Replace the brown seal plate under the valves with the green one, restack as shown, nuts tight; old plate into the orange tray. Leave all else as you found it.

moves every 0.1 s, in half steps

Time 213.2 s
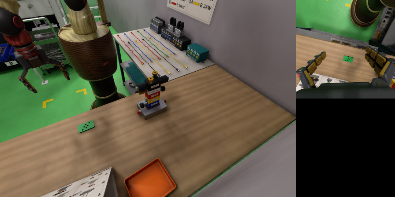C548 R382609369500600501571499570132e383460436

R499496503
B503499500
B509496500
R503498501 B518491500
B527487501
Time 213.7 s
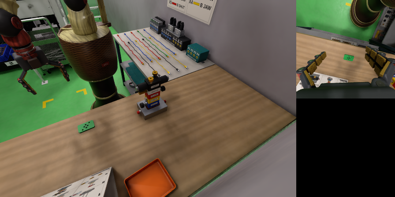C548 R384609364500600501571499570132e385460432

B534484501
B538482501
B539482501
B536483501
B531485501
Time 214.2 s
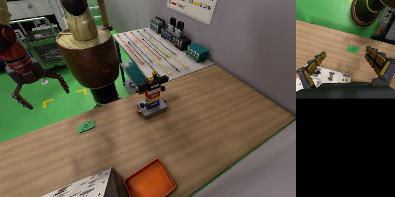C548 R391610344500600501571499570132e392460414

B524488501
B516493500
hold
hold
hold
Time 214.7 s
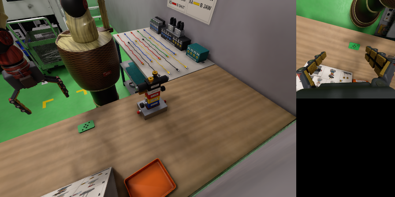C548 R393609340500600501571499571132e394460408

hold
hold
R525490504500508500460
R551480512500520500460
R579468519500530500460
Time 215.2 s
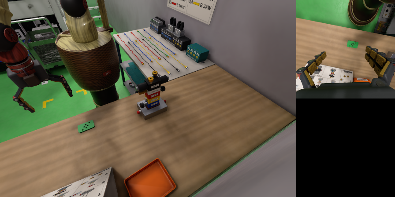C548 R399607340500600501577500564130e396459409

R595464524500536500500
R604462525499538498460
R605466527499540498460
R605466527499540498460
R605466529501540497460
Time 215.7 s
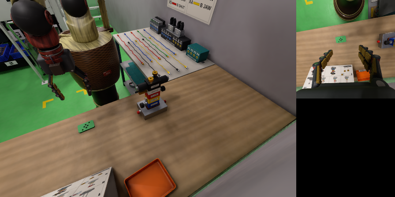C548 R425599346499600500594501534089e407455417

R607464528501540497460
R605464529501540497460
R605464529501540497460
R603462530501540497468
R605460529501542497500
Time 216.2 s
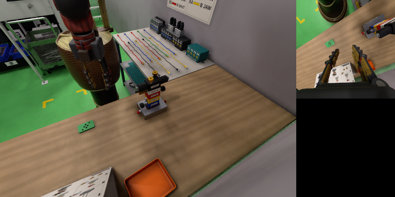C548 R451591353499600500600501500044e416452423

R605460527499542498500
R605466529499540498500
R604472532501540497500
R607478533501540497500
R607484533501540497500
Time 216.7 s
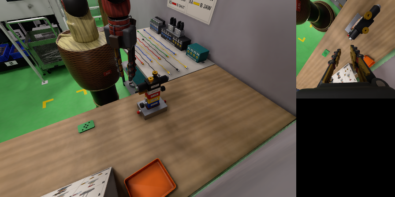C548 R478584361499600500594501465034e425452427

R605496535501540497500
R601506535501540497500
R585512532499534498500
R566514526499526496500
R537510515501516496500
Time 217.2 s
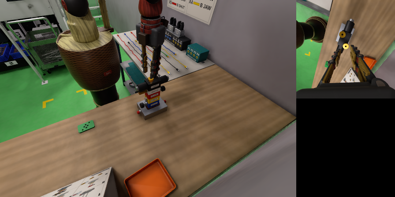C548 R500587369499600499580501439034e436456427

R515502506501508497500
hold
hold
R498498501
hold
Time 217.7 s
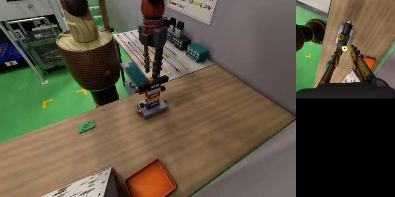C548 R501587369499600500578501438034e438457427

hold
hold
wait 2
R496496499
R494494500
R494494500
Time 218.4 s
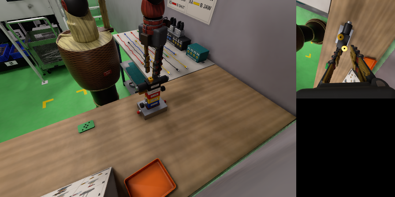C548 R501587369499600500578501438034e438457427

R494494500
hold
hold
R494506502
R492516503
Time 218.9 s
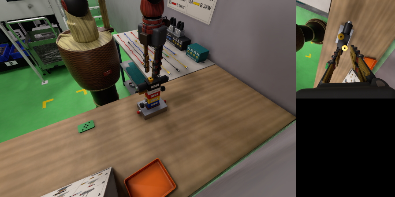C548 R501587369500600500578500438034e437456427

R491528503
R494532502499502498480
R494536502
R496530501
R496518499
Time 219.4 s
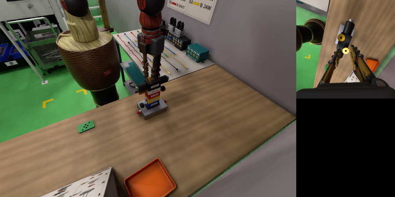C548 R500596369500600500578500437034e440459425

hold
hold
hold
hold
hold
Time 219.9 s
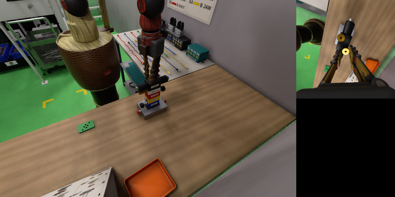C548 R500597369500600500578500437024e440460425

R498496501500456500500
R498496501500414500500
R496496501500390500500
R496496501498388501500
R496496501498388501500
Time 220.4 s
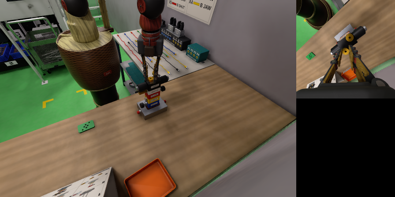C548 R500597369500600500600500499024e440460425

R496496501499390503500
R496496501501390502500
R496496501501388502500
R494496502499388503500
R494496502499390503500
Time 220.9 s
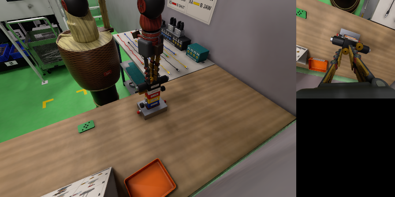C548 R500597369501600500558500581024e440460425

R494496502499390503500
R494496500499388503500
R494496500498388501500
R494496500498390501500
R494496500498390501500
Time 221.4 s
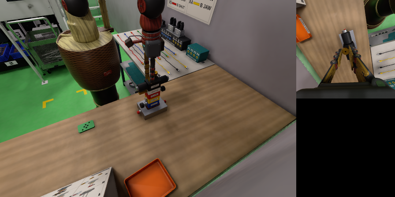C548 R500597369501600500467500594024e440460425

R496496499499388503500
R496496499498388501500
R496496499498388501500
R495496498498390501500
R495496498498390501500
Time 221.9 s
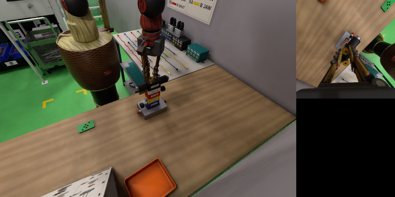C548 R500597370500600501404500526024e440460425

R495496498498390501500
R497496497498392501510
R497496497498412501507
R497496497498436501500
R497496497498466501500
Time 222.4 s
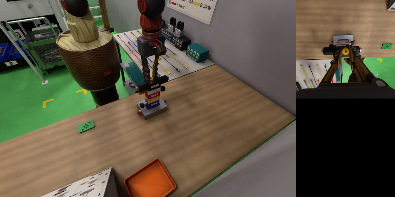C548 R500597370500600501414500448024e440460424

hold
hold
hold
hold
hold
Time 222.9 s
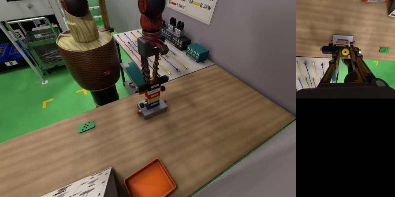C548 R500596369500600500417500444031e440460425

hold
hold
R498498501499546498500
R498498501499592498500
R496496501501618497500
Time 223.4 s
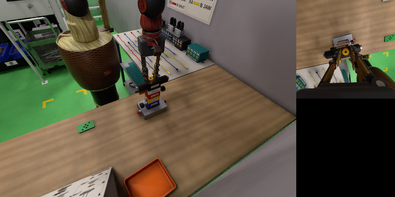C548 R500597369500600500402500480031e440460425

R496496499502620499500
R497496499502620499500
R497498499500620500500
R498496501500620500500
R496496501500620500500
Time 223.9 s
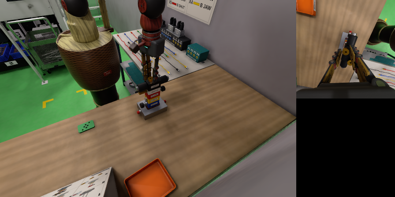C548 R500597369500600500434500575031e440460425

R496496501499620498500
R496498499499620498500
R496498499502620499500
R497498499502620499500
R498498501502620499500
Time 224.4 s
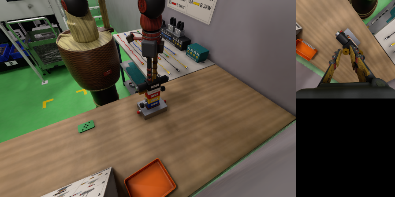C548 R500597369500600500531500595031e440460425

R496496501499620498500
R496496501499620498500
R496496501502620499500
R498498501502618499500
R497498499502618499500
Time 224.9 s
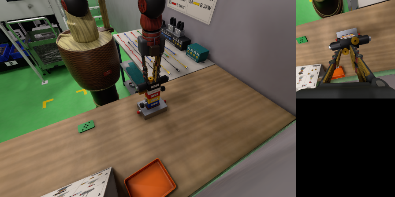C548 R500597369500600500598500522031e440460425

R496496499499620498500
R496496499499620498500
R496496501499620498500
R496498501502620499500
R498496501502620499500
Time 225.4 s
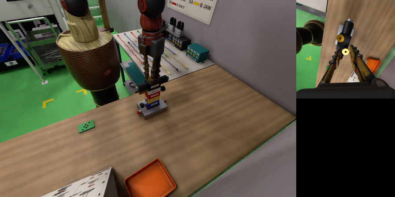C548 R500597369500600500568500427031e440460425

R497496499502620499500
R498496501499620498500
R496498501499620498483
R496496501499620498500
R496498501502612499500
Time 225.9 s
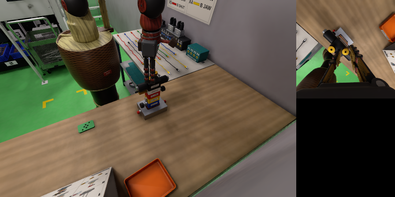C548 R500596369500600500471500404030e440460425

R497498499502574499500
R497498499500530500500
hold
hold
hold
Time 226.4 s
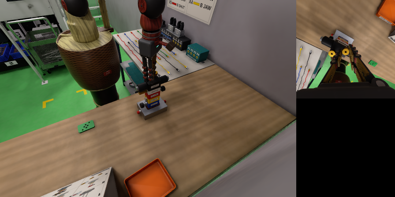C548 R500597369500600500450500413024e440460425

hold
R497496499500456500500
R497496499500410500500
R497496499498384501500
R497496499498382501500
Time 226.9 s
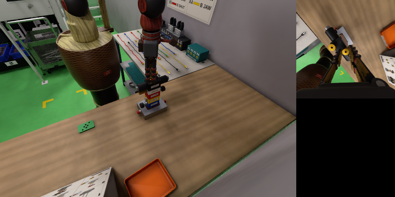C548 R500597369500600500507500400024e440460425

R497496499498382501500
R497496499498382501500
R497496499499382498500
R497496499499382498500
R497496499498384501500
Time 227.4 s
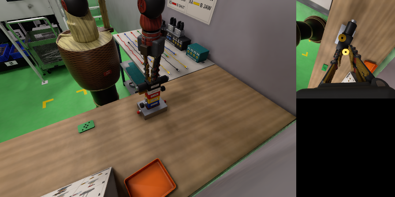C548 R500597369500600501588500453023e440460425

R497496499498384501500
R497496499498384501500
R497496499500382500500
R497496499500382500500
R497496499498384501500
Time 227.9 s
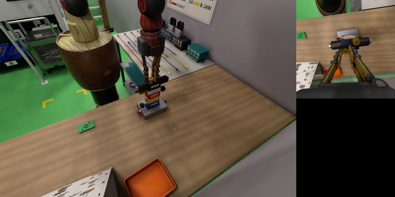C548 R500597369500600500587500550023e440460425

R497496499498384501500
R497498499498384501500
R497498499498384501500
R498498501498384501500
R498498501498382501500
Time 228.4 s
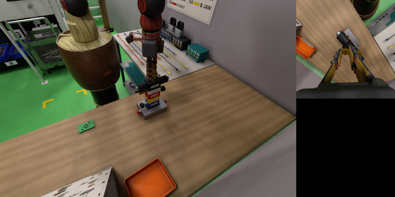C548 R500596369500600501505499600023e440461425

R498498501498382501500
R498498501498384501500
R497498499497384499500
R496498499497384499500
R496498499497384499500
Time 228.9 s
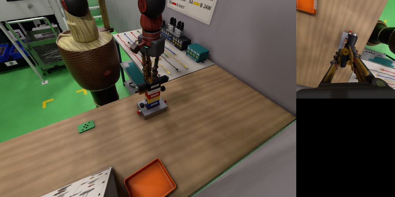C548 R500596369500600501418499557023e440461425

R496498499497384499500
R496498499497384499500
R497498499498384501500
R497498499498388501510
R497498499500408500507
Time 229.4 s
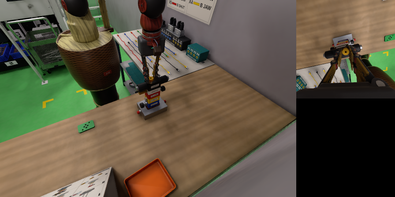C548 R500596369500600500407500463023e440461425

R497498499500436500500
R497498499497466499500
Re509498490
R496496499500498500500
R496496501
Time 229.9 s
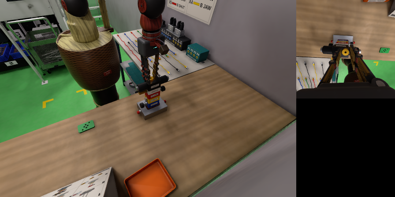C548 R500597369500600500418500443031e440460425

hold
hold
hold
R496496501499546498500
R496496499499594498500
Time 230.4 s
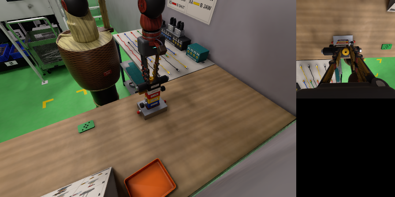C548 R500597369500600500408500461031e440460425

R496498499500620500500
R497498499502620499500
R498498501502620499500
R498496501499620498500
R496496501500620500500
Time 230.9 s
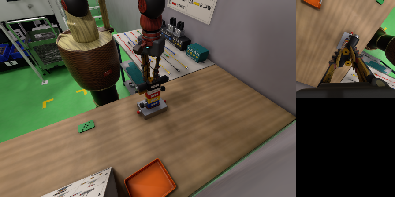C548 R500597369500600500420500560031e440460425

R496496501500620500500
R497496499502620499500
R497498499501620497500
R496498499499620498500
R496496501500620500500
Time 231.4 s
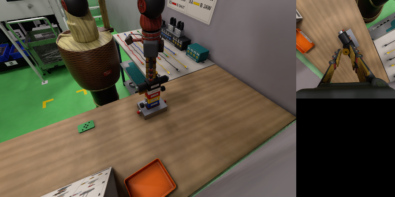C548 R500597369500600500511500599031e440460425

R496496501502620499500
R498496501502620499500
R496498499502620499500
R497496499500618500500
R496498499499620498500
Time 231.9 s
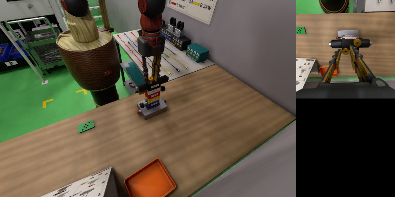C548 R500596369500600500591500541031e440460425

R496496501499620498500
R496496501501620497500
R496496501502620499500
R496498501502620499500
R498498501500620500500
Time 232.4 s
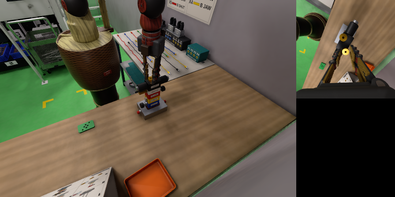C548 R500597369500600500581500442031e440460425

R498498501500620500500
R496496501499620498500
R496496499501620497500
R496496499501620497483
R497498499502620499500
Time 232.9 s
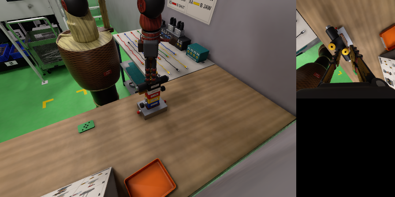C548 R500596369500600500491500400031e440460425

R498498501500612500500
R498496501500572500500
R496496501500530500500
hold
hold
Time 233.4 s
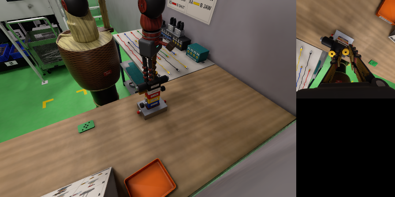C548 R500597369500600500450500413024e440460425

hold
hold
R496496499500456500500
R496496499498410501500
R496496499498384501500
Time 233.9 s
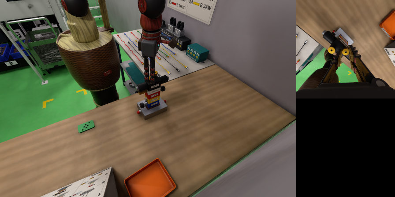C548 R500597369500600500486500401023e440460425

R496498499498382501500
R496498499498382501500
R496498499498382501500
R496498499498382501500
R496498499498382501500
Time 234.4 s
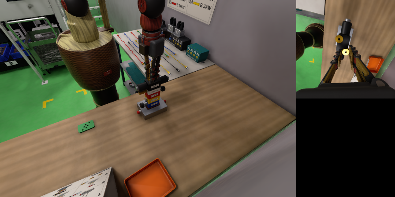C548 R500596370500600500576500435023e440460425

R496498499498382501500
R496498499498382501500
R497498499498382501500
R497498499498382501500
R497498499498382501500
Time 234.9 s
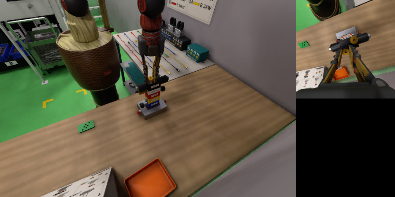C548 R500596370500600500595500531023e440460425

R497498499500384500500
R497498499500384500500
R497498499498384501500
R498498501498384501500
R496498501498384501500
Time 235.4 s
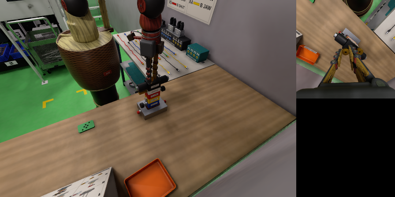C548 R500596369500600500525499597023e440460425

R496498501498384501500
R496498501498382501500
R496498501498382501500
R496498501498384501500
R496498501498384501500
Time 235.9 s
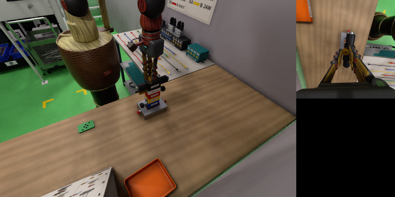C548 R500596369500600501431499572023e440460425

R496498501498384501500
R496498501497384499500
R494498502497384499500
R494498502498382501500
R494498502500388500510
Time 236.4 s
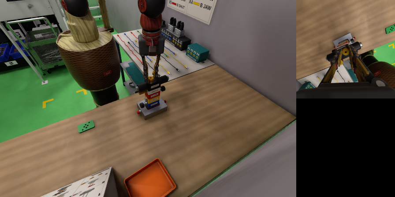C548 R500596369500600500402500480023e440460425

R494498502500410500508
R494498502500436500500
R494498502500466500500
hold
R497496499500498500500
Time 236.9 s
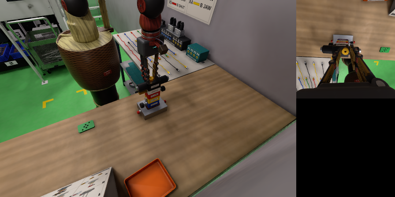C548 R500596370500600500417500444031e439460425

hold
hold
hold
hold
R496496499499546498500
R497496499499594498500
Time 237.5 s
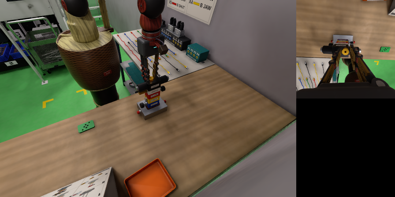C548 R500597370500600500412500452031e439460425

R498496501500620500500
R498498501502620499500
R498498501502620499500
R496498499500620500500
R496496499500620500500
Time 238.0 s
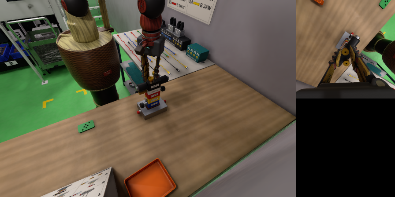C548 R500597369500600500414500551031e440460425

R496496501499620498500
R496496501499620498500
R496496501502620499500
R497496499502620499500
R497498499502620499500
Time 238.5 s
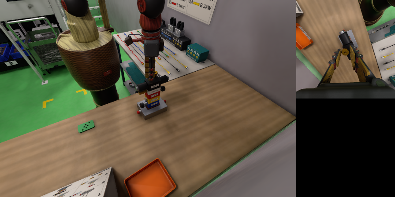C548 R500596370500600500501500600031e440460425

R497498499500618500500
R496496501500620500500
R496496501499620498500
R496496501499620498500
R496498499501620497500
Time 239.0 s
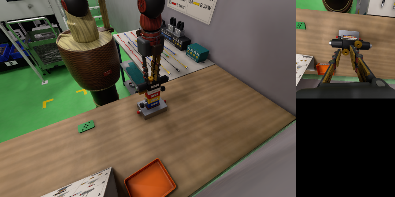C548 R500597370500600500587500550031e439460425

R497496499502620499500
R497498499502620499500
R498496501500620500500
R496496501499620498500
R496496501499620498500
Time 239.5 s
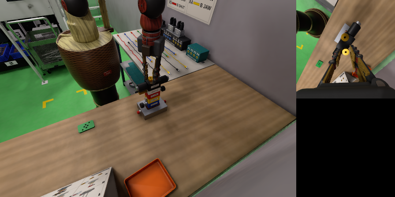C548 R500597369500600500587500450031e440460425

R496496501501620497500
R496498501502620499500
R497498499502620499500
R497498499500618500482
R498496501499620498500
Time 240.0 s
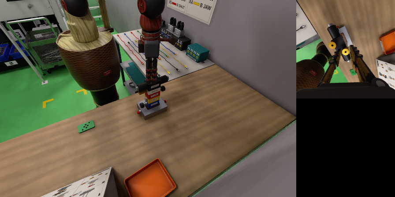C548 R500597369500600500501500400031e440461425

R496496501499612498500
R496496501500574500500
R496496499500530500500
hold
hold
